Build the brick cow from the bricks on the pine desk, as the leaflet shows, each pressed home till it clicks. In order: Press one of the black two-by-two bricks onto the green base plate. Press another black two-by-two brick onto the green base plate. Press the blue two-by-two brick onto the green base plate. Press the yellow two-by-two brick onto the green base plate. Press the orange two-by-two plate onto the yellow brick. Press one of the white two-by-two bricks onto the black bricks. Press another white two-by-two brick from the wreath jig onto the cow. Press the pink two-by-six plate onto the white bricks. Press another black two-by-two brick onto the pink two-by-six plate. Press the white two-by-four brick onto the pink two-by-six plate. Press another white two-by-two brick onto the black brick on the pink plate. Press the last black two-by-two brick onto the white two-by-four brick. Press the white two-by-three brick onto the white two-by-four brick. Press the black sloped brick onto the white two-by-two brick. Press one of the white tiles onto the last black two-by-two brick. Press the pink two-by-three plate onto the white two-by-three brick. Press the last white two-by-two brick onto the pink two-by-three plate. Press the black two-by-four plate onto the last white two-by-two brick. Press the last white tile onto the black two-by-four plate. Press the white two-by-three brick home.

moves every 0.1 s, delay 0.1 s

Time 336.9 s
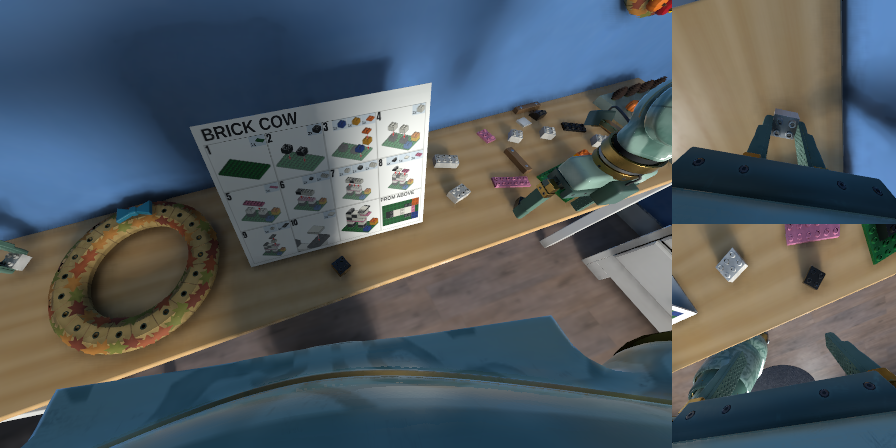C562 R601601311500600500599500514110e635518252 L326621292500600500515500599030e363536235

L517456499500514500500
L525462500499515500500
L531468500499516499500
L538476500499517499500
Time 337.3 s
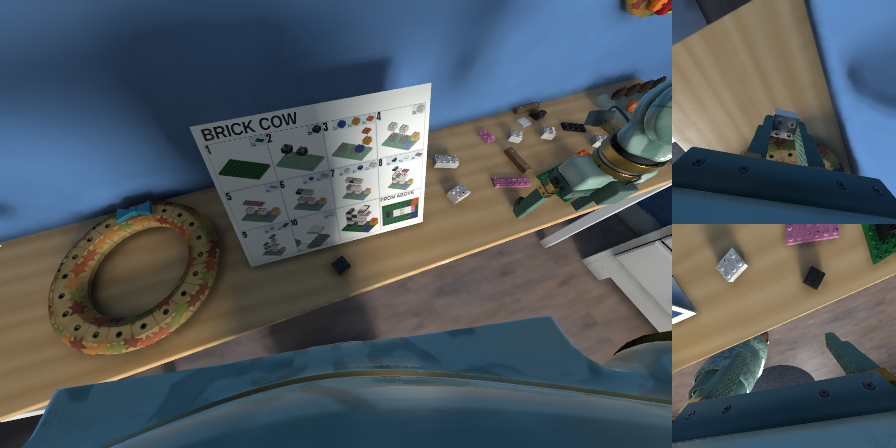C562 R601601311500600500599500514110e635518253 L333605292499600500533500595030e362534227

L546483500500519499500
L555489500500522499500
L561495500499525499500
L565499500499528499500
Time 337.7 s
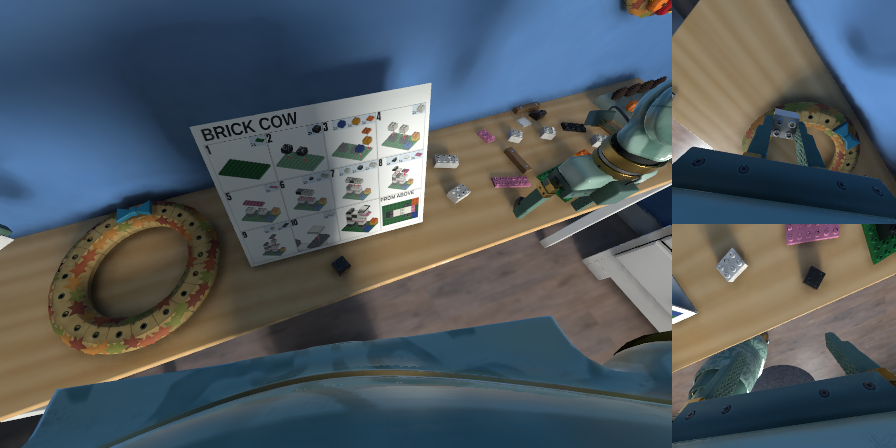C562 R601601311500600500599500514110e635518253 L355597292499600501562500579030e362534221

L566500501500529499500
L566500500500530499500
L566500500499530499500e500493522
L566501500499531499500e501490529
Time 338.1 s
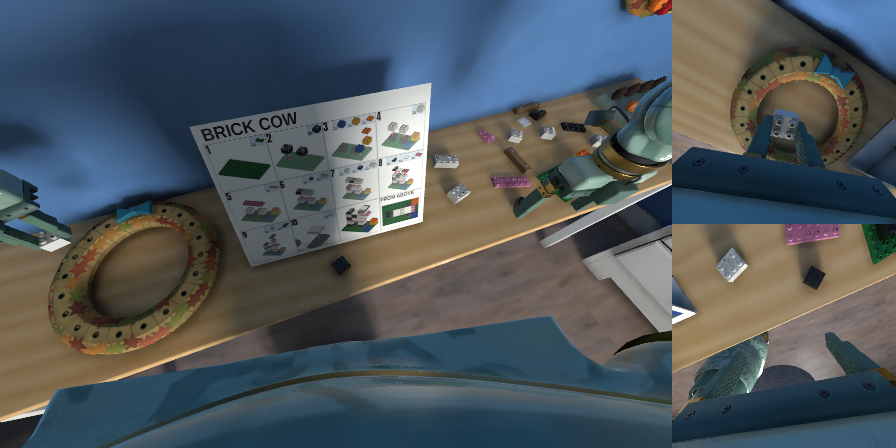C562 R601601311500600500599500514110e635519253 L383597293499600501589500546030e362533226

L566501500500531499500e504489535
L566501500500531499500
L566500500499531499500
L566500499499532499500
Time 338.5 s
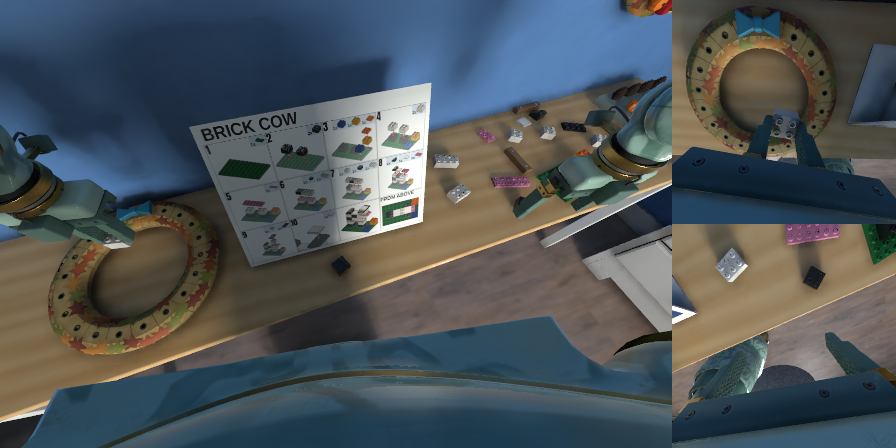C562 R601601311500600500599500514110e635518253 L411597294500600501600500502030e365528243

L566500499499531499500
L566500499500531499500
L566501500500530499500
L566501499499529499500
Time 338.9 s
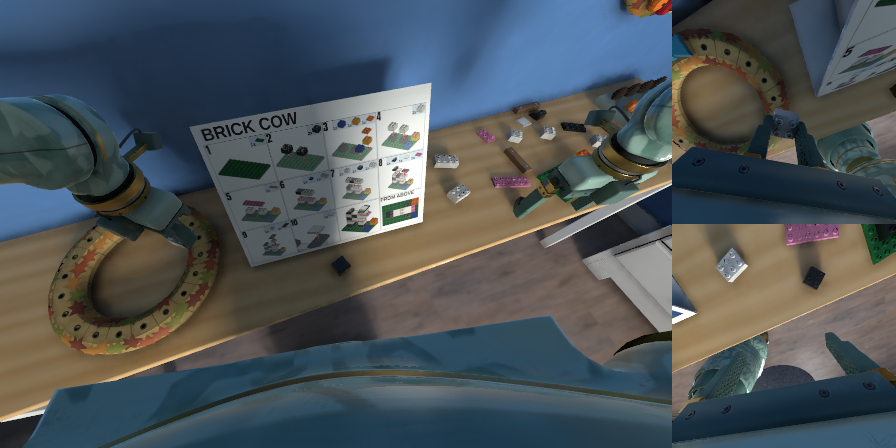C562 R601601311500600500599500514110e635518253 L438597294500600500590500457030e377525268

L566500499499528499500
L566501499500527499500
L565503499500526499500
L563506500499524499500
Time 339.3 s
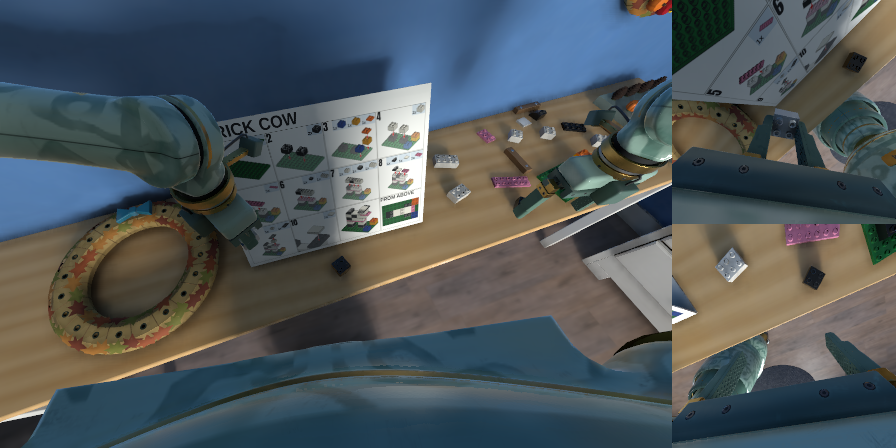C562 R601601311500600500599500514110e635518253 L466597295499600500566500425030e400525289

L558511499499522499500
L549517499500518499500
L539523499500515499500
L527528499500512499500
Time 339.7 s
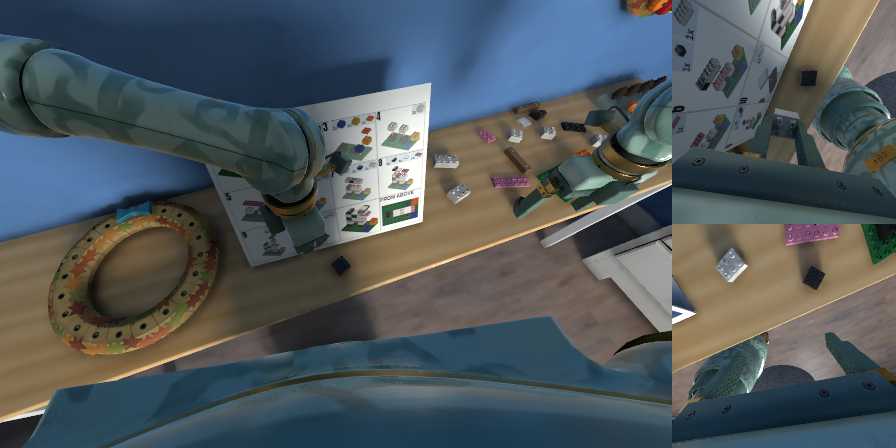C562 R601601311500600500599500514110e635518253 L488603295499600499541500409030e421531299

L518530499500510499500
L510524499500507499500
L504516499500504499500
L501508499500502499500
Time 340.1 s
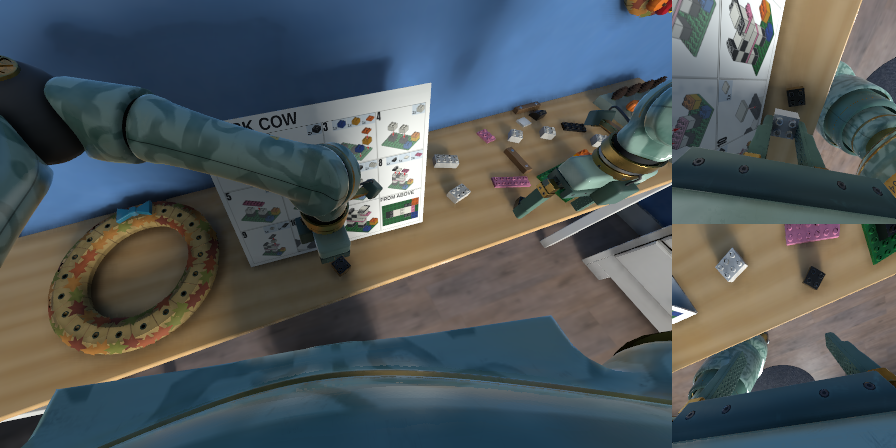C562 R601601311500600500599500514110e635518252 L495613295500600499529499404030e426540299

L500502499
hold
hold
hold
B500498500
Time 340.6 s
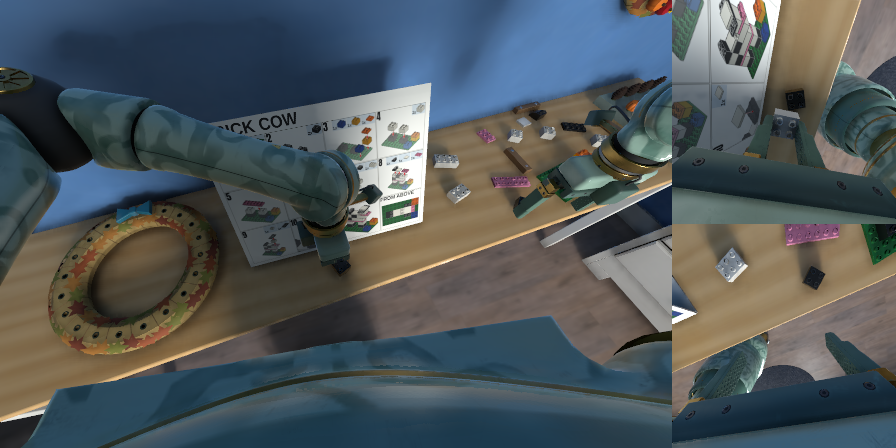C562 R601601311500600500599500514110e635518253 L495615295501600499528499404030e425541299

B500494501
B501490502
B501486503
B501482503
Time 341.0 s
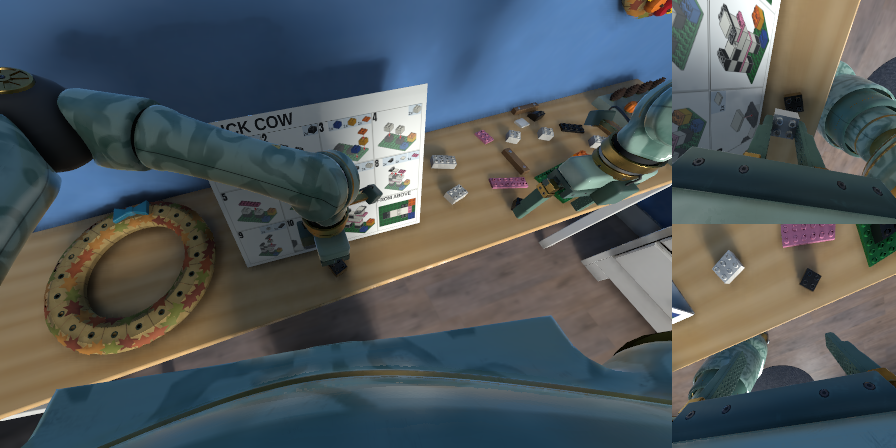C562 R601601311500600500599500514110e635518252 L495615295501600499528499404030e425541299

B501477503
B502473504
B502470505
B502467506
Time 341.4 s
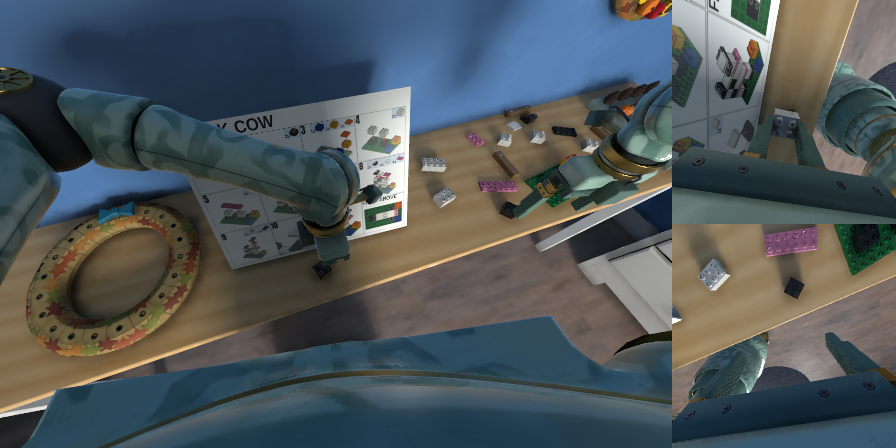C562 R601601311500600500599500514110e635518252 L495615295501600499528499404030e425541299

B502463506
B503460506
B503457507
B503454508
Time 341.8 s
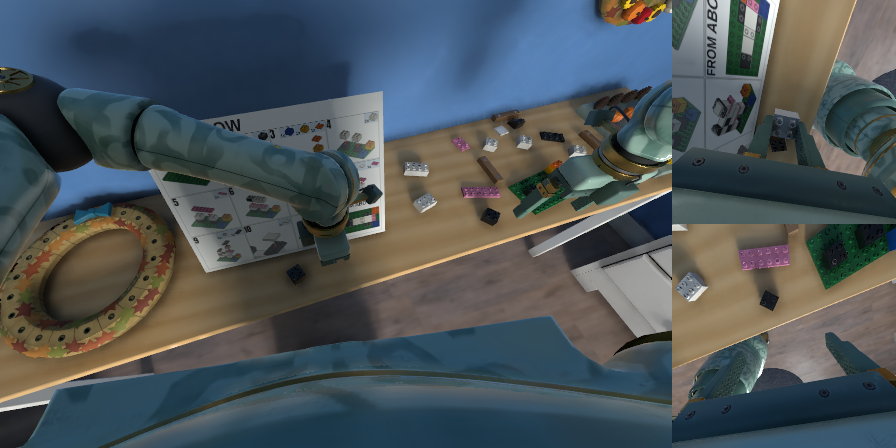C562 R601601311500600500599500514110e635518253 L495615295501600499528499404030e425541299

B503451508
B503449508
B503447508
B504446509
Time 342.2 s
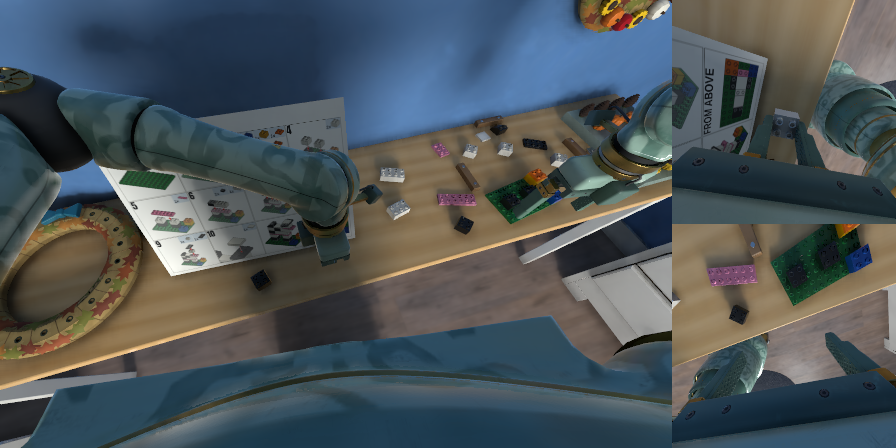C562 R601601311500600500599500514110e632518252 L495615295501600499528499404030e423541299

B504444509
B504442509
B503441509
B504441510
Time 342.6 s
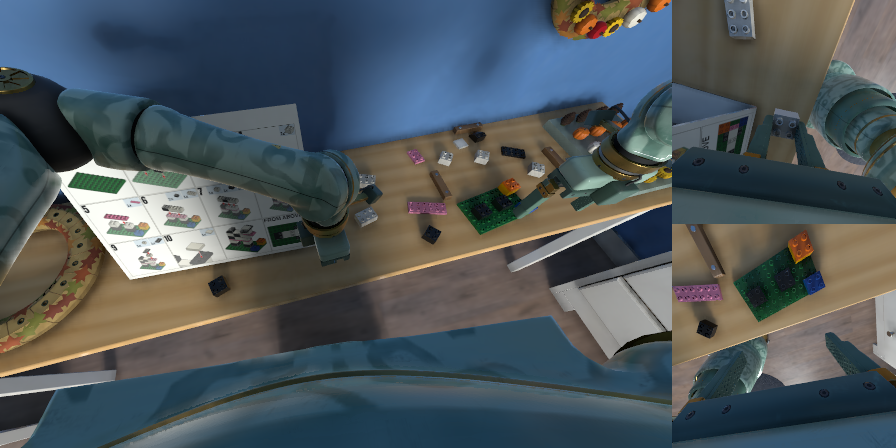C562 R601601311500600500599500514110e635518252 L495615295501600499528499404030e425541299

B504441510
B504441510
B504441510
B504442509
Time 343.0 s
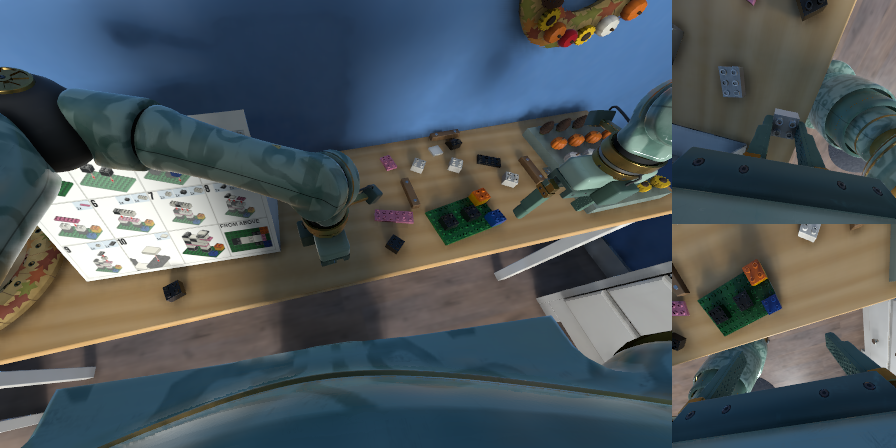C562 R601601311500600500599500514110e635518253 L495615295501600499528499404030e425541299

B504442509
B503444509
B503445509
B504447509
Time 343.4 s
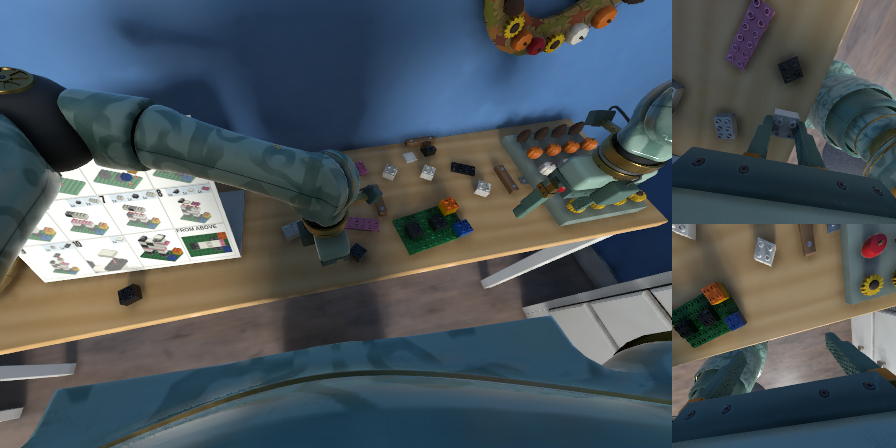C562 R601601311500600500599500514110e635518253 L495615295500600499528499404030e425541299

B504449508
B503451508
B503453508
B503456507
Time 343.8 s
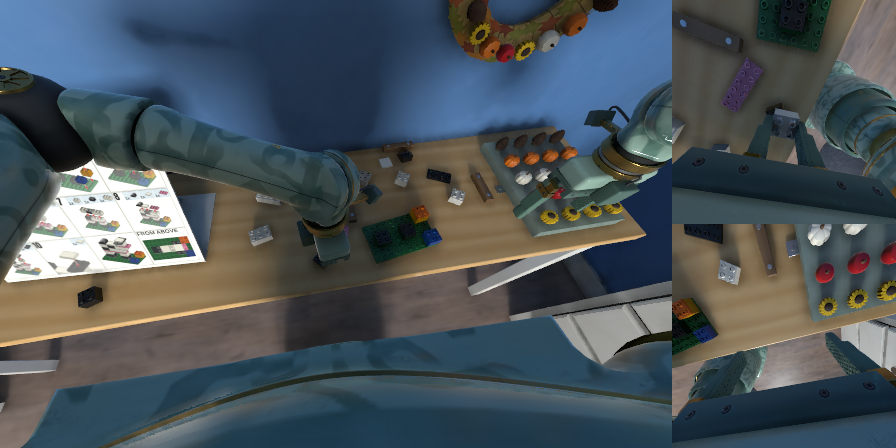C562 R601601311500600500599500514110e635518253 L495615295500600499528499404030e425541300

B502460506
B502463506
B502466506
B502470505
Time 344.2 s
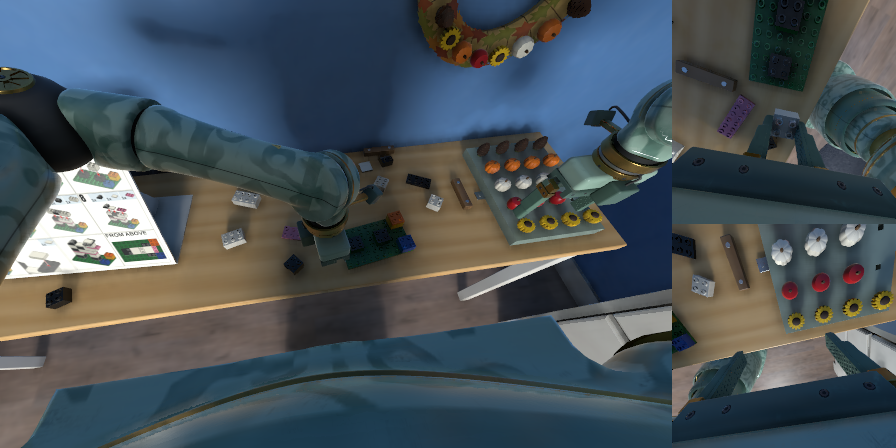C562 R601601311500600500599500514110e635518253 L495615295500600499528499404030e425541299

B502473504
B502477503
B501481503
B500485503
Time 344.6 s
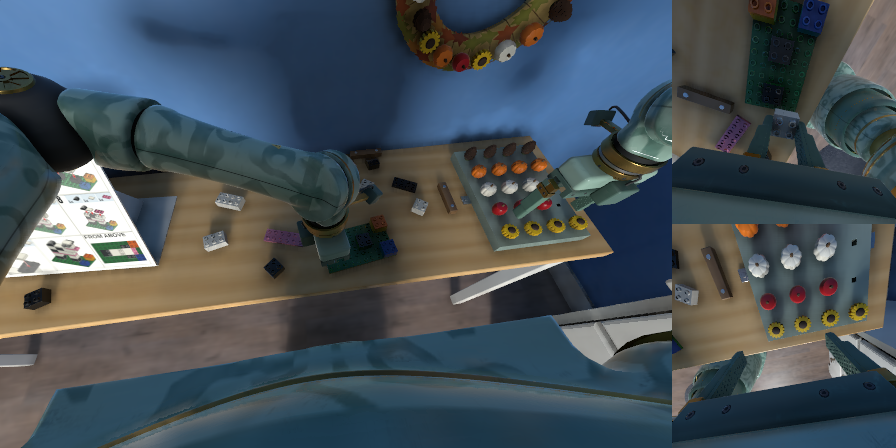C562 R601601311500600500599500514110e635518252 L495615295500600499528499404030e425541299

B500490502
B501494501
hold
hold
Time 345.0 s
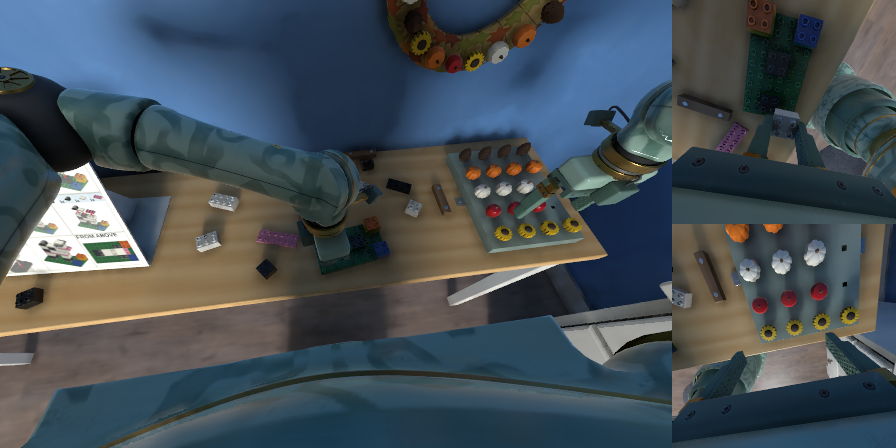C562 R601601311500600500599500514110e635518252 L495615295500600499528499404030e425541299

hold
hold
hold
L500500501
L499500505
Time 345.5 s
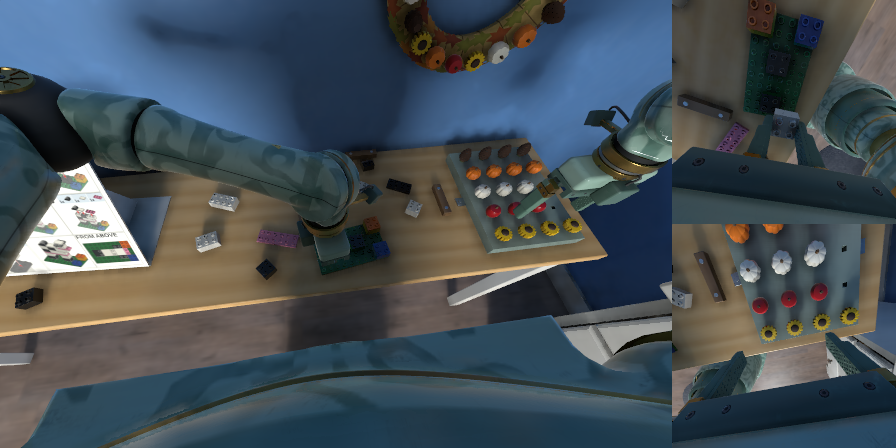C562 R601601311500600500599500514110e635518252 L495615295501600499528499404030e425541299

L499500510
L499502513
L499504513
L499506508
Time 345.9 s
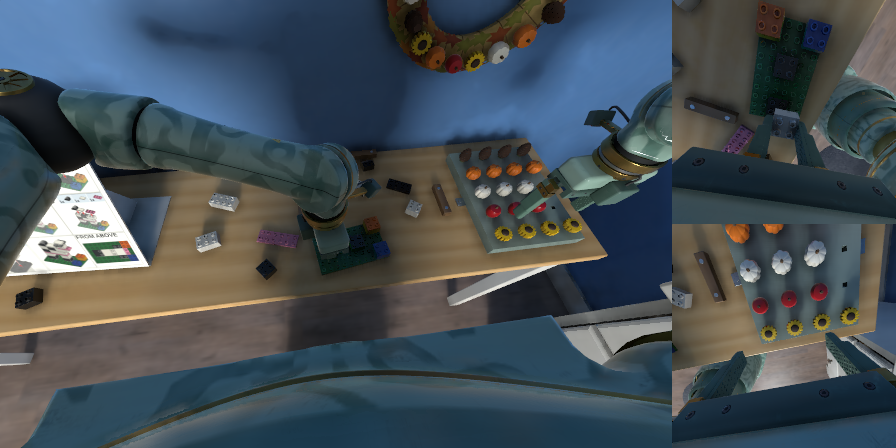C562 R601601311500600500599500514110e635518252 L494616300500600499528499404030e425542299

L500507503
L501506500
L500505499
hold
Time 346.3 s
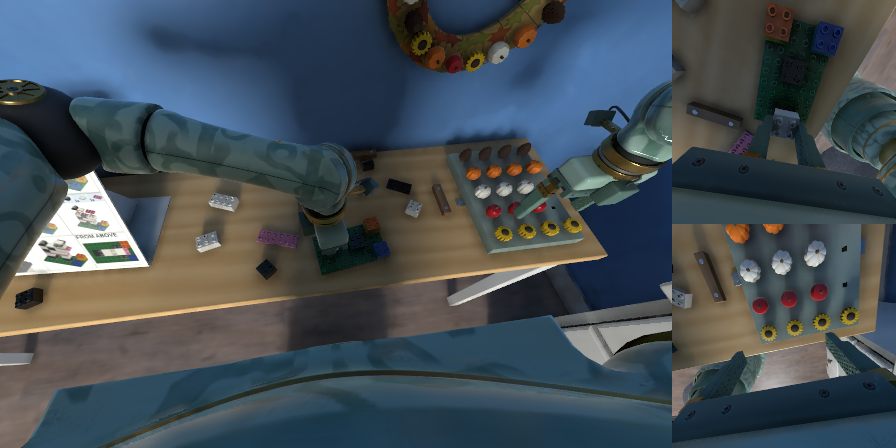C562 R601601311500600500599500514110e635518253 L494618301500600499528499404030e425544299

hold
L500499500
hold
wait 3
L500505501
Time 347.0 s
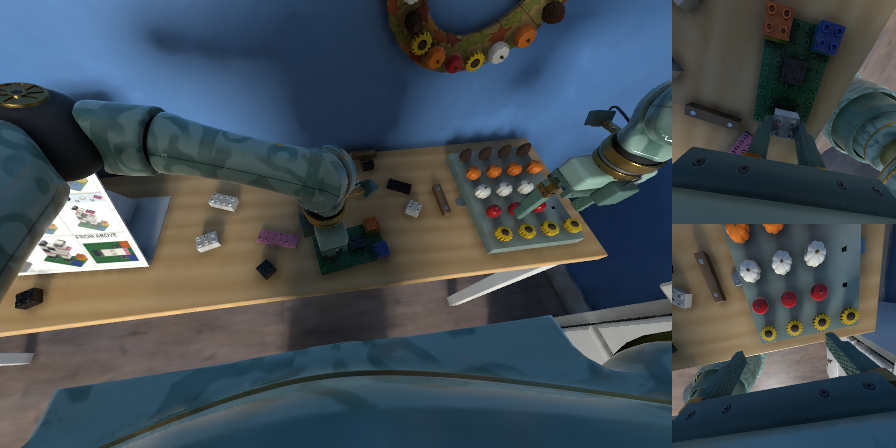C562 R601601311500600500599500514110e635518253 L494619301500600499528499404030e425544299

L501510502
L501509501
L500506500
L500503500
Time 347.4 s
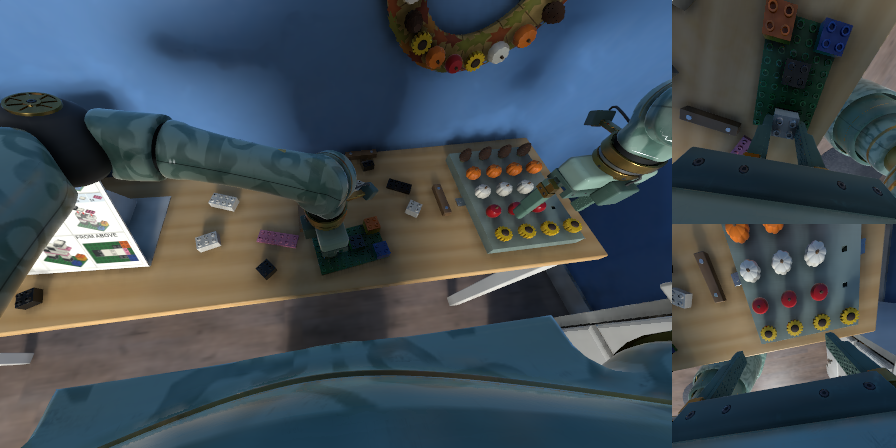C562 R601601311500600500599500514110e635518253 L494623302500600499528499404030e426547299

L500502500
hold
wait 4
L500504499
L500508499
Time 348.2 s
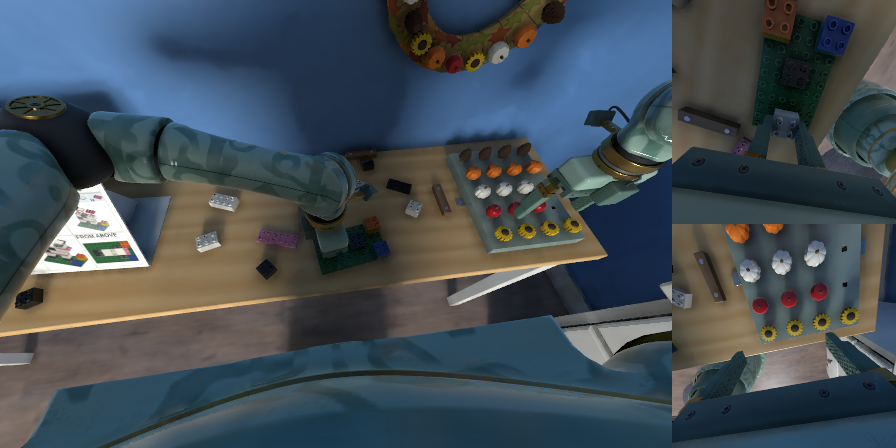C562 R601601311500600500599500514110e635518253 L495623302500600499528499404030e426547299

L500510499
L500510499
L500511499
L500510499
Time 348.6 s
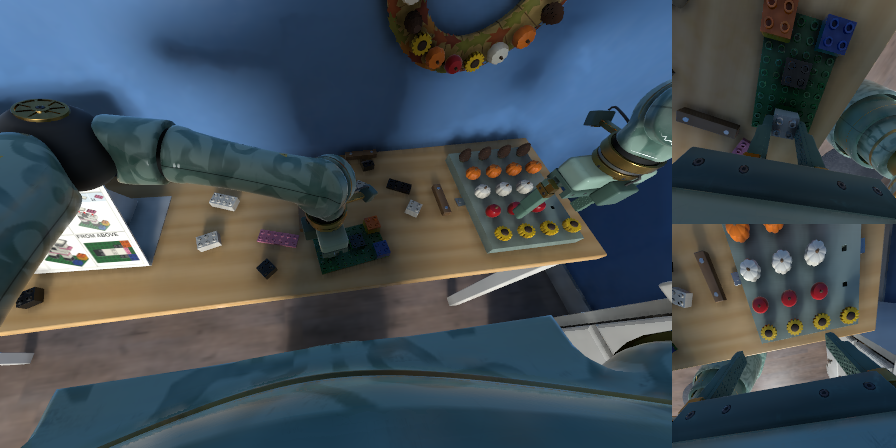C562 R601601311500600500599500514110e635519253 L495624302500600500528499404030e426548299

L500506499
L500503499
L500502499
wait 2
L500502499500500500511
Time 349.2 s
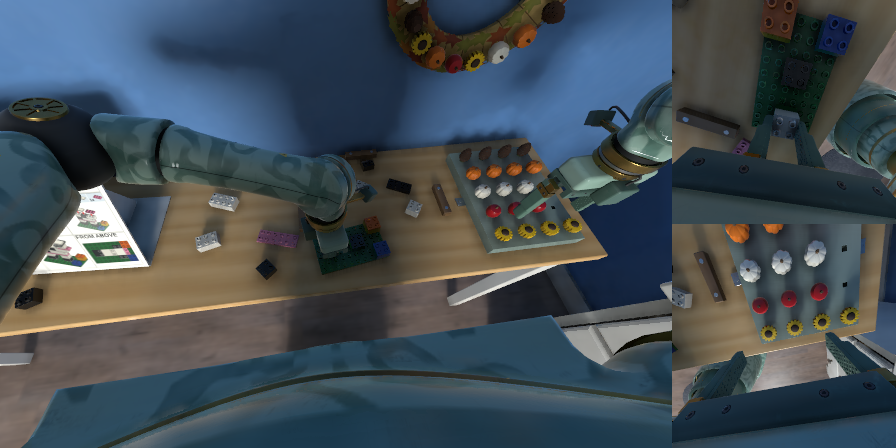C562 R601601311500600500599500514110e635518253 L495624302500600499528499404030e426547299

hold
hold
hold
L500496500
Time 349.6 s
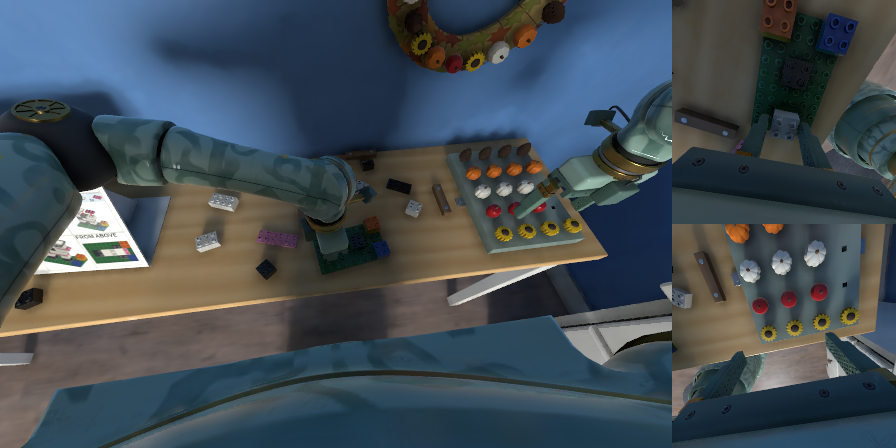C562 R601601311500600500599500514110e635518252 L495625302500600499528499404041e426548299

L500491500
L499485502500502500505
L499479508500504500500
L497480520500509500500
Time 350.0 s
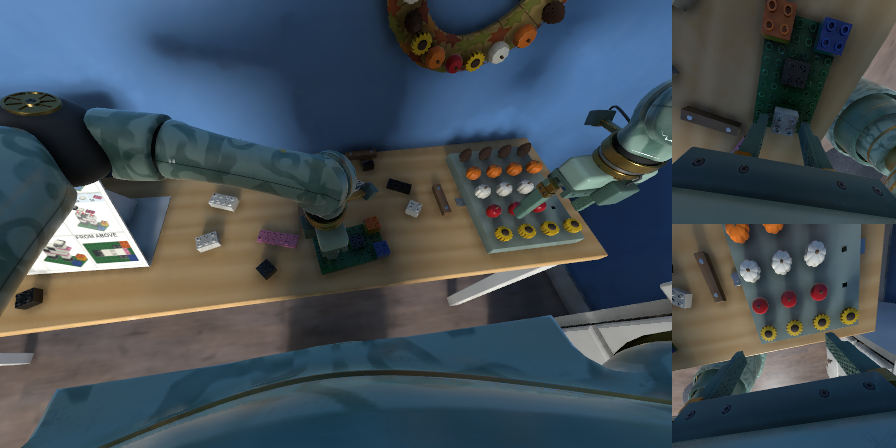C562 R601601311500600500599500514110e635518253 L494620303500600499526499403046e425544299

L495484536500516500500
L494490548500523500500
L493495553501528500500
L493498554501529500500
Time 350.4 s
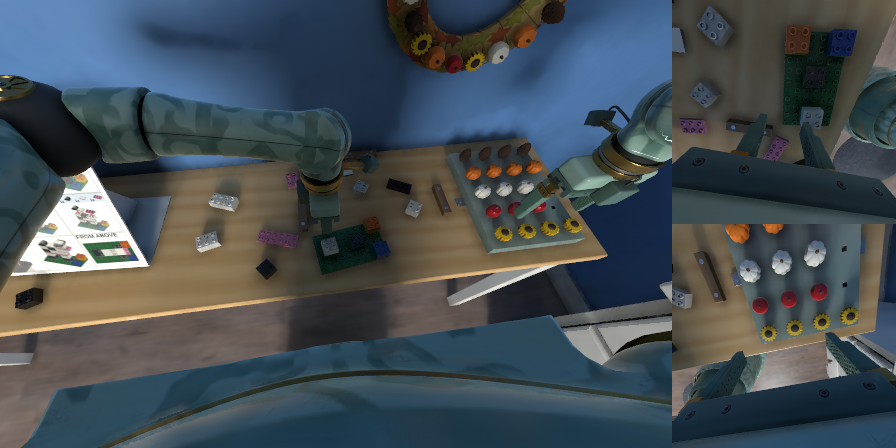C562 R601601311500600500599500514110e635518252 L492614319500600499499499400046e426544299

L493500553501528500500
L494503548502525500500
L495506542502520500500
L496509531502515500500
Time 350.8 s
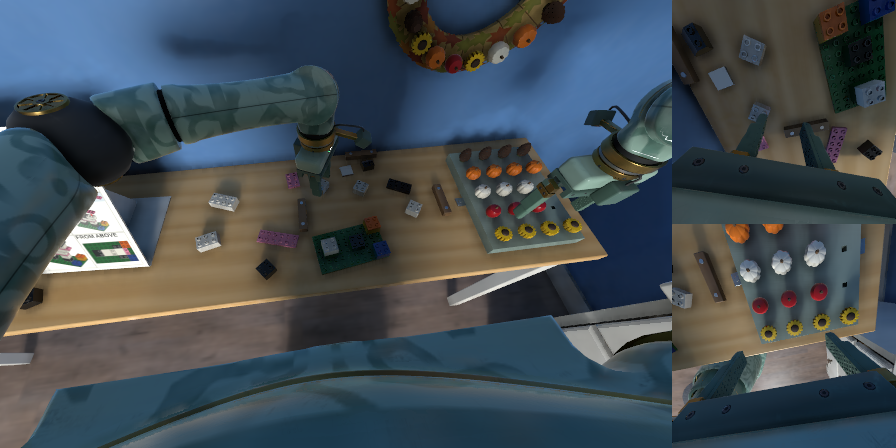C562 R601601311500600500599500514110e635518252 L489614339500600499464499407046e431547299

L497512520502510500500
L499512511501505500500
L500510505
L500507501
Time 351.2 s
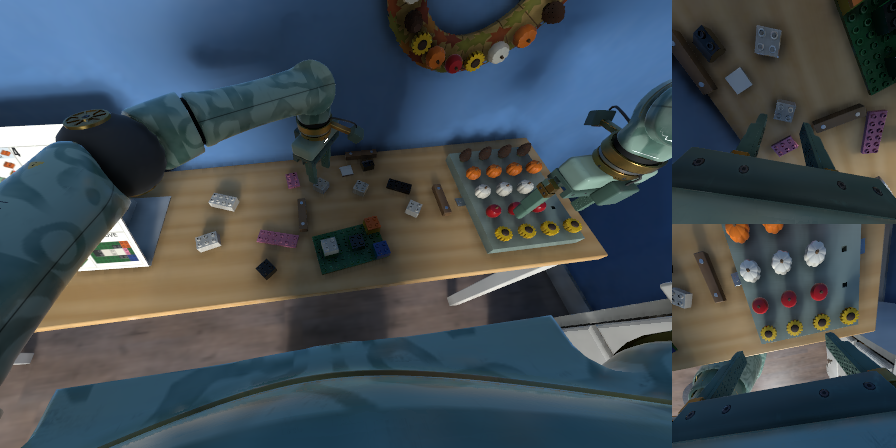C562 R601601311500600500599500514110e635518252 L488619349500600499449499414046e438552299

L500503500501500500500
hold
hold
hold
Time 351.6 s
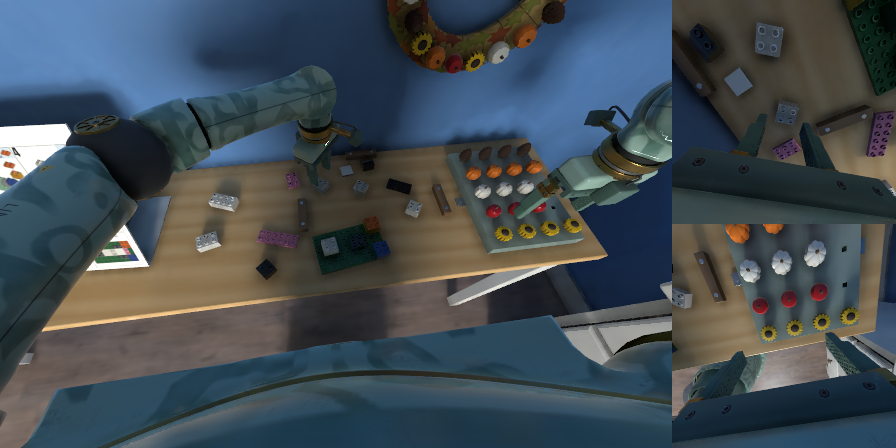C562 R601601311500600500599500514110e635518252 L488621349500600500449500414046e438552299

hold
L499505498
L500511498
L500517498
L500519499
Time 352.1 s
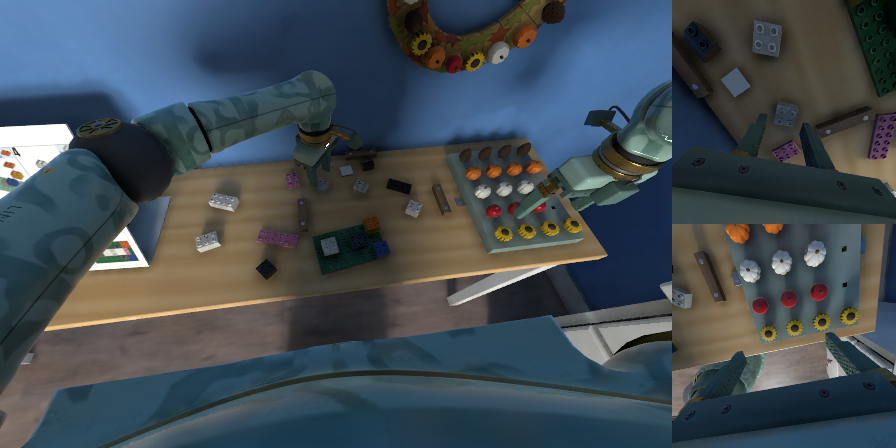C562 R601601311500600500599500514110e635518253 L488624349500600500449500414046e439555298

L500516499
L500511499
L500505499
hold
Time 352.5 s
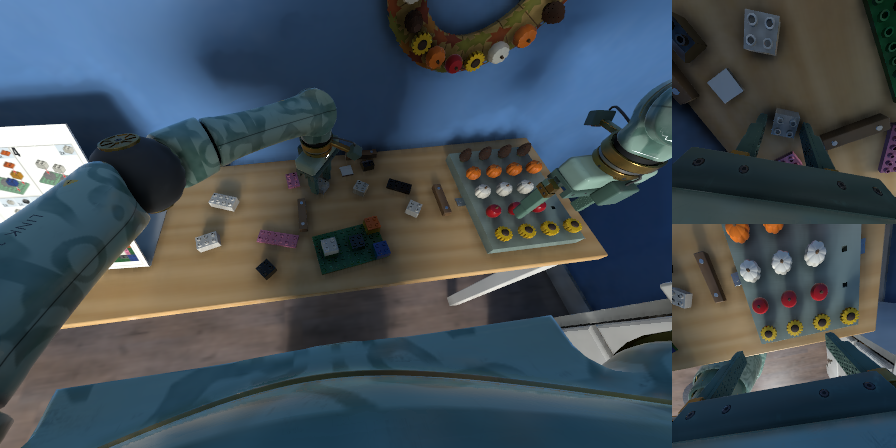C562 R601601311500600500599500514110e635518252 L488630348500600500449500414046e440558297

L500500500
hold
hold
hold
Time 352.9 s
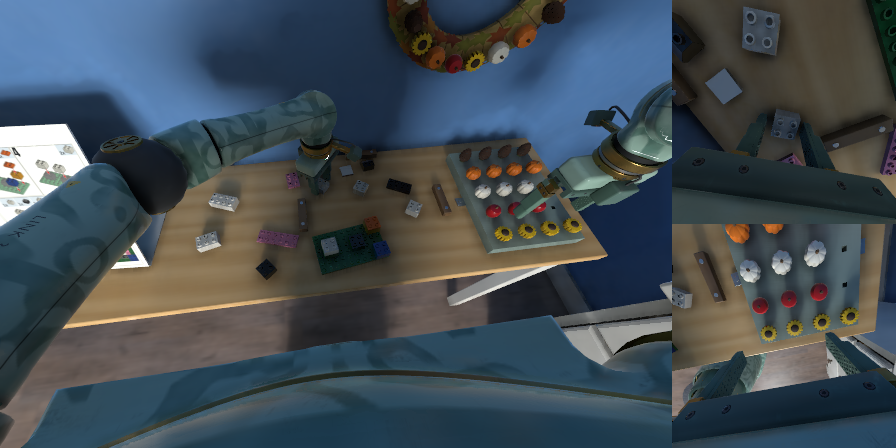C562 R601601311500600500599500514110e635518252 L488631348500600500449500414046e440558297

L500499499500500500460
L500499499500500500460
L500499500500500500460
L499500500500500500490
L500500500500500500490
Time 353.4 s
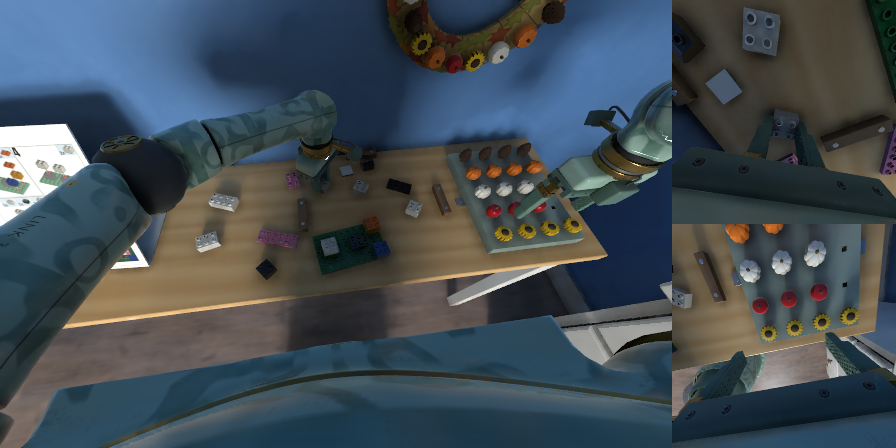C562 R601601311500600500599500514110e635518252 L488631348500600500449500414030e440558297

L500500499500500500490
hold
hold
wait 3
L500493500
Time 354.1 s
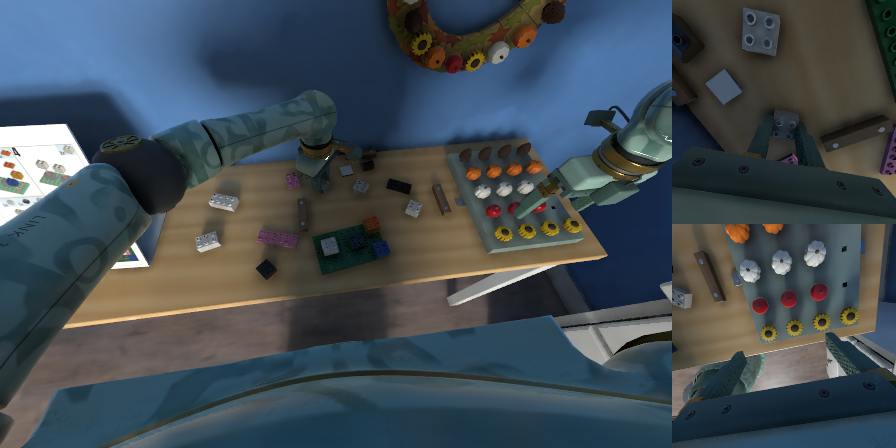C562 R601601311500600500599500514110e635518253 L488631348500600500449500414030e440558297

L500485499
L502475494500504500500
L506469488500509500500
L511469477500514500500
